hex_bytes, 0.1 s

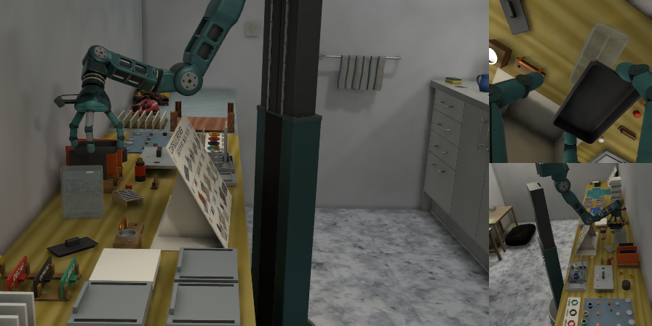R -394 411 1582, 3 99 -14, -5 14 99, 107, tips 0 -46 152, 59 34 153, -62 36 153. Base. Camera 620, 1 27 96, 100 -3 0

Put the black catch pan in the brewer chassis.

8039127BD7FC82C89760D800800800800800800800800800800800800
